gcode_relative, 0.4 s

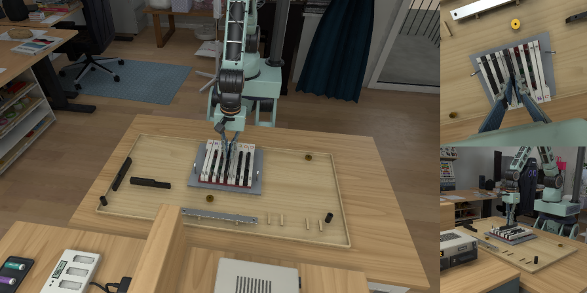R 451 -11 107, 1 0 -100, -2 -100 0, 9. Base. Camera 1150 57 779, -73 -10 -68, -14 99 0

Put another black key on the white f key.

G91 G1 X-0.1 Y-0.2 Z-7.4 A0.0 B0.0 C0.0 S0.0
